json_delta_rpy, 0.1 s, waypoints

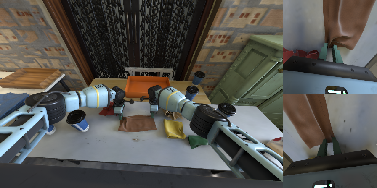R 546 -56 22, -21 1 -98, 98 -1 -21, 18. L 518 171 22, -21 0 -98, -98 1 21, 18. Base. Head 3 45. Camera 160 4 630, 71 4 -71, 5 -100 0

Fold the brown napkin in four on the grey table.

{"right": {"position": {"x": 13.1, "y": 0.2, "z": 9.4}, "rotation": {"roll": -0.3, "pitch": -0.1, "yaw": 0.3}}, "left": {"position": {"x": 13.7, "y": 6.0, "z": 9.8}, "rotation": {"roll": 0.0, "pitch": -0.4, "yaw": 0.0}}, "head": {"pan": 0.3, "tilt": 0.0}}
